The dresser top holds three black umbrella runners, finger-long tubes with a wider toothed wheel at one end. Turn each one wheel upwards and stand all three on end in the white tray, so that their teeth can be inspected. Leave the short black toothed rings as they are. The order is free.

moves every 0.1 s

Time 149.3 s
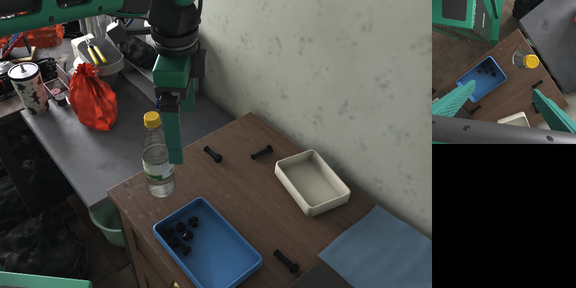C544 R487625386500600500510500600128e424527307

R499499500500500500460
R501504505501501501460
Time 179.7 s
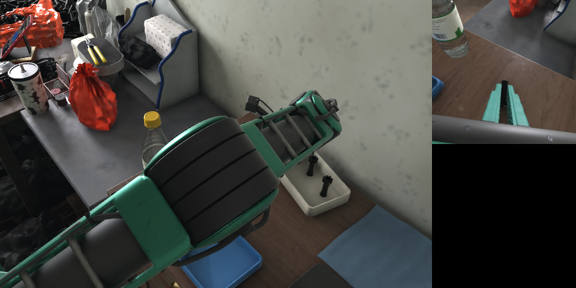C544 R508678419447580530549500587013e497575318

R510471495500496492500
R514471494499493486500
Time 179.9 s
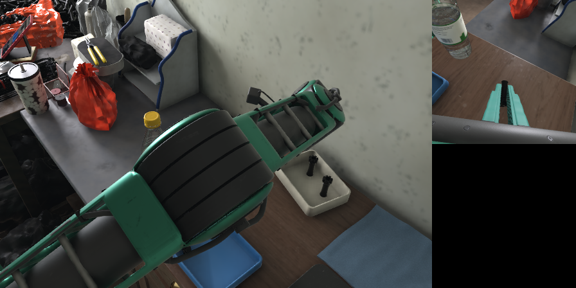C544 R510672418451582529547498588013e494571318

R516475493499491483500
R516481494499491482500
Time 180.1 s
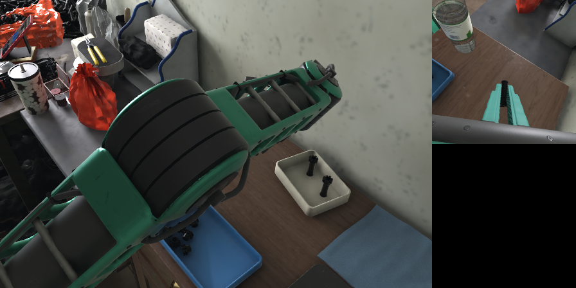C544 R514667416459588525541493591013e487564320

R517486494499492482500
R517488494499492482500
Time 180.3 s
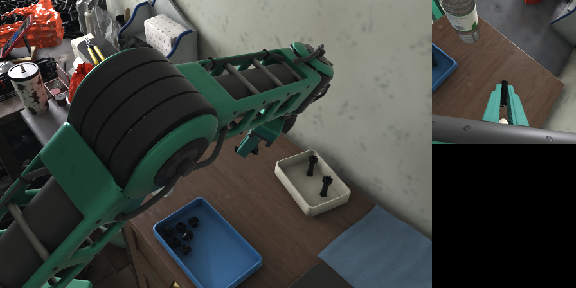C544 R518664415470593523534488593013e480558323

R517491493499491482500
R516492493499491482500
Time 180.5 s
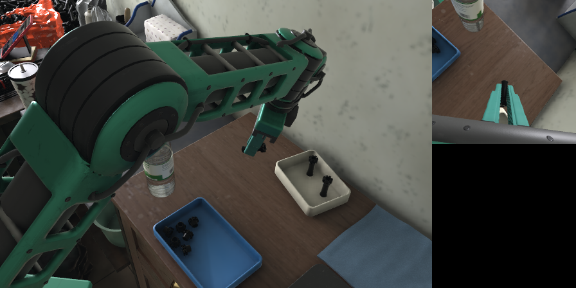C544 R522662413480596520526485595013e473554326

R516493494499492482500
R516493493499492482500
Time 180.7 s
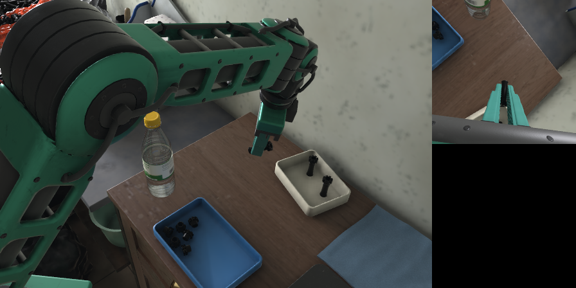C544 R525660412491598519518483597013e466550328

R517494493499491482500
R517496494500491482500
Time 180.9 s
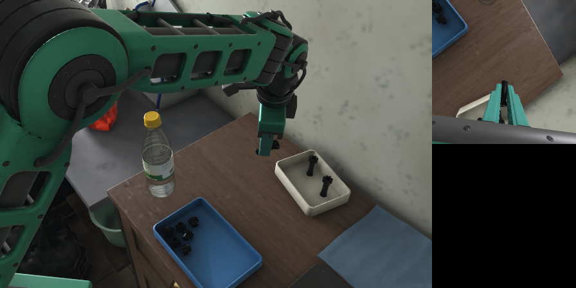C544 R529659410503598518509482598013e460547329

R516497494500492482500e483496510
R516498494499492482500
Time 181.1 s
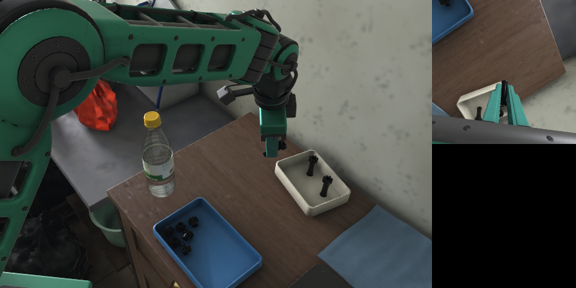C544 R533659409514597519500481598013e454544330

R516499494499492482500
R517499493499492482500
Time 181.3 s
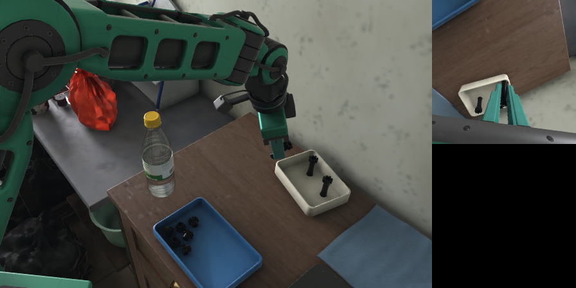C544 R537659408525595519492482598013e450543331

R516499494500492482500
R515501495500492482500
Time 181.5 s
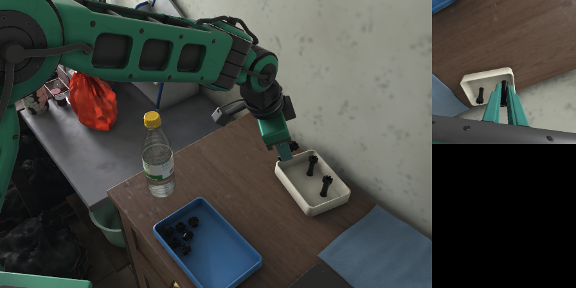C544 R541659406536591521483484597013e447541331

R515502495499492482500
R516503495499492482500
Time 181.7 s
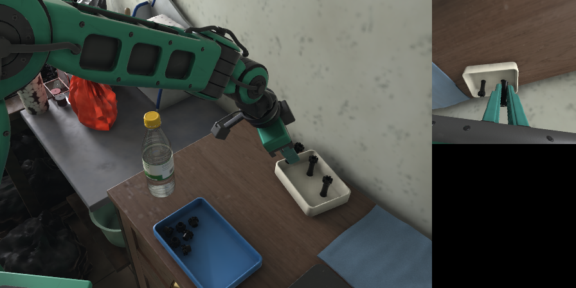C544 R543659405544587522477487596013e445541332

R516506495500491482500
R515506495500492483500
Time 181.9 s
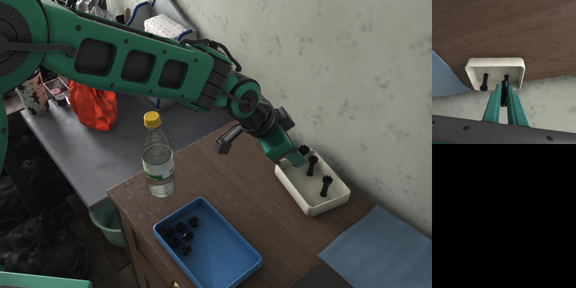C544 R548660404556579526468492594013e444541333

R512508496500493485500
R509508498500494488500
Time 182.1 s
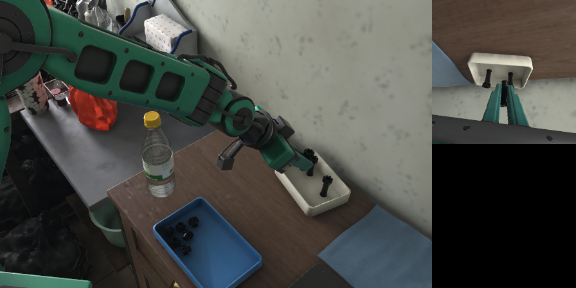C544 R551662403563573529462496592013e444542334

R506508499500496492500
R504508500500498495500
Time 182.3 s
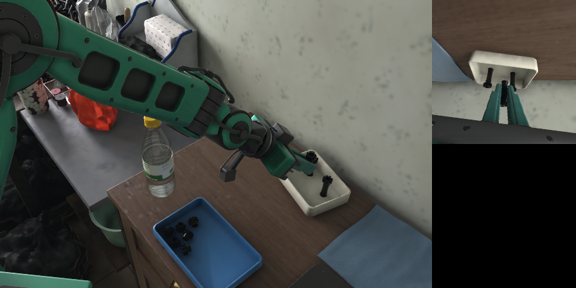C544 R552664403566569531459498591013e445543336

hold
hold
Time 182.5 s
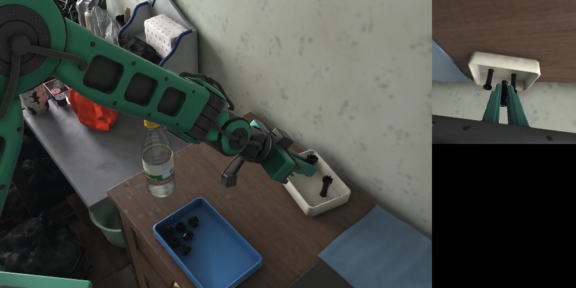C544 R553666403567567531458500591013e446544337

R498499500
hold
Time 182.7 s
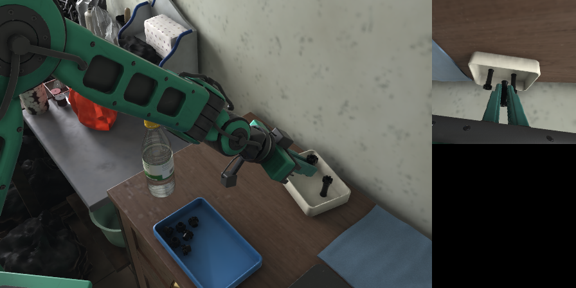C544 R553666402567567531458500591013e446544337

R499500500
R499505501
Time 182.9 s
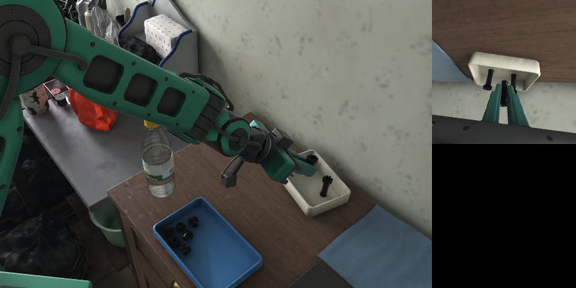C544 R553666402567567531458500591013e446544337

R499511501
R499516501
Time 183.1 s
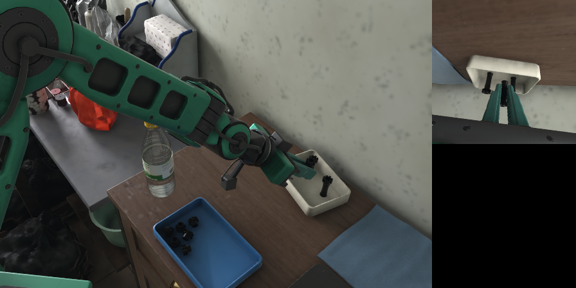C544 R553668403567567531458500591013e447545338

R500518500
R499515500
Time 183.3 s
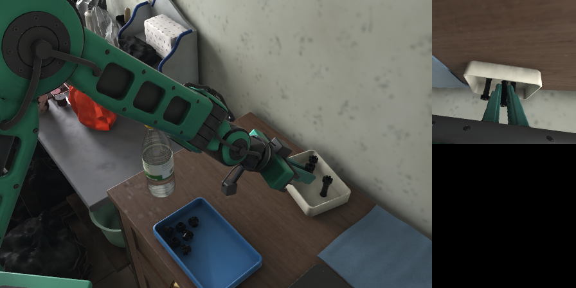C544 R554673403567567531458500591013e449547340

R499510500
R498505500
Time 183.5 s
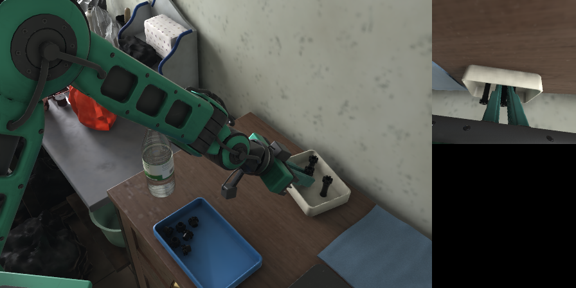C544 R554675403567567531458500591013e450548341

R499504500
hold
